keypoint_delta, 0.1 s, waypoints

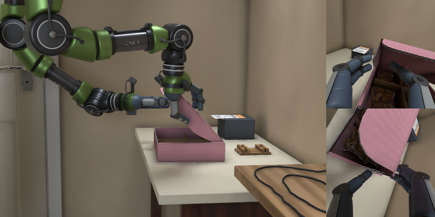R 83 219 1442, 40 77 50, 58 -64 51, 39, tips 0 -28 145, 12 30 146, -12 27 146. L 12 220 1654, 98 3 20, 20 -14 -97, 39, tips 0 29 146, 12 -28 147, -12 -27 146. Base. Camera 366, 0 14 99, 100 -1 0

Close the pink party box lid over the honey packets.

R499500500503498503497503498t500501500i500497500m500500500 L440494502498508495504498488t500498500i500502500m500501501 B500500500
